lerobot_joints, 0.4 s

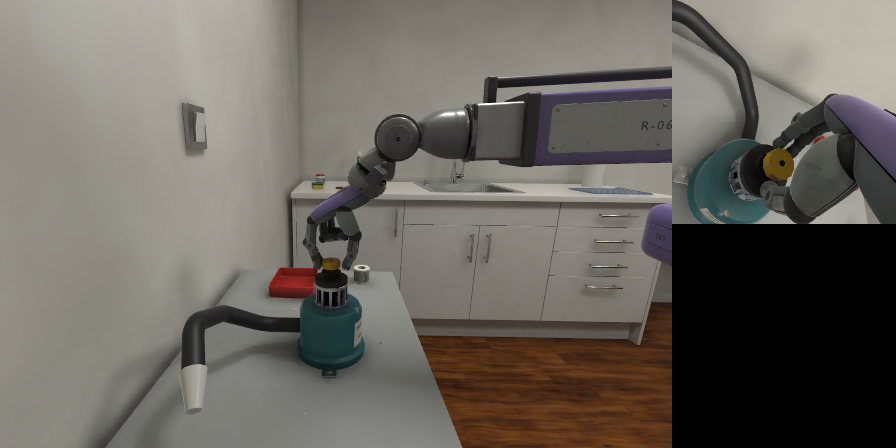R joints -5 87 43 -7 -55 14, 669 50 168, -7 1 -100, 99 -11 -7, 34, tips 15 23 122, 24 72 123, 6 72 123, -8 31 78, -18 32 70. Torso joints 699. Base. Camera 548 565 361, 21 -95 -23, -98 -22 1
{"j1.pos": -4.9, "j2.pos": 87.4, "j3.pos": 43.0, "j4.pos": -7.2, "j5.pos": -55.1, "j6.pos": 13.6, "grip.pos": 36, "thumb_x.pos": 14.8, "thumb_y.pos": 23.3, "thumb_z.pos": 121.9, "index_x.pos": 24.0, "index_y.pos": 72.0, "index_z.pos": 122.6, "middle_x.pos": 6.2, "middle_y.pos": 72.1, "middle_z.pos": 123.0, "ring_x.pos": -8.4, "ring_y.pos": 31.3, "ring_z.pos": 78.0, "little_x.pos": -17.6, "little_y.pos": 32.1, "little_z.pos": 69.5, "t1.pos": 699.2, "forward.pos": 0.0, "left.pos": 0.0, "turn_left.pos": 0.0}

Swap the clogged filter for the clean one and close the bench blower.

{"j1.pos": -11.9, "j2.pos": 87.6, "j3.pos": 74.9, "j4.pos": -30.7, "j5.pos": -72.0, "j6.pos": 65.7, "grip.pos": 36, "thumb_x.pos": 14.9, "thumb_y.pos": 23.2, "thumb_z.pos": 121.9, "index_x.pos": 23.9, "index_y.pos": 71.3, "index_z.pos": 122.6, "middle_x.pos": 6.2, "middle_y.pos": 71.5, "middle_z.pos": 123.0, "ring_x.pos": -8.3, "ring_y.pos": 31.2, "ring_z.pos": 77.5, "little_x.pos": -17.4, "little_y.pos": 32.0, "little_z.pos": 69.9, "t1.pos": 699.2, "forward.pos": 0.1, "left.pos": 0.0, "turn_left.pos": 0.0}
